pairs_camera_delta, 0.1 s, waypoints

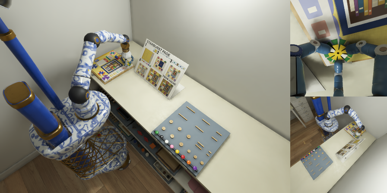R -161 -290 1448, 0 61 79, 4 -79 61, 33, tips 0 -26 132, 21 12 132, -21 12 133. Base. Camera 983, 0 -62 -79

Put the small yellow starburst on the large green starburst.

position x=+1 y=+0 z=+1 rotation rx=-0.3 ry=-0.2 rz=-0.5 grip=+6 thumb thumb_x=+0 thumb_y=-3 thumb_z=+0 index index_x=+3 index_y=+2 index_z=+0 middle middle_x=-2 middle_y=+1 middle_z=+0 | base forward=+0 left=+0 turn_left=+0.0
